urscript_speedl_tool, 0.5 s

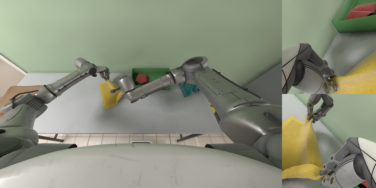R -119 596 412, 0 100 0, -27 1 96, 0, tips 17 39 135, 27 54 136, 7 57 136, -11 51 132. L -298 620 560, 0 100 -1, -62 -1 -79, 0, tips 17 -40 135, 26 -56 136, 7 -56 136, -12 -52 132. Base. Head 0 57. Camera 1494, 0 84 54, 100 0 0

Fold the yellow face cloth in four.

speedl(in_tool([-0.028, 0.022, 0.024, 0.00, 0.00, 0.00]), a=5) # right
rq_move(255) # right
set_thumb([0.000, 0.000, 0.000]) # right
set_index([0.000, 0.000, 0.000]) # right
set_middle([0.000, 0.000, 0.000]) # right
set_ring([0.000, 0.000, 0.000]) # right
speedl(in_tool([0.000, -0.036, 0.034, 0.01, 0.00, 0.00]), a=5) # left
rq_move(255) # left
set_thumb([0.000, 0.000, 0.000]) # left
set_index([0.000, 0.000, 0.000]) # left
set_middle([0.000, 0.000, 0.000]) # left
set_ring([0.000, 0.000, 0.000]) # left
set_base([0.000, 0.000, 0.000])
set_head([0.00, 0.00])
